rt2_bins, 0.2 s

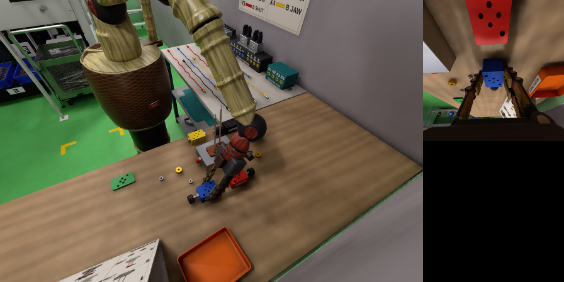R 697 -95 35, -14 -47 -87, 96 -29 0, 45. Base. Camera 937 -314 650, -48 46 -74, 69 72 0

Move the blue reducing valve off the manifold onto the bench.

0 127 129 125 128 128 128 136 128 128 128
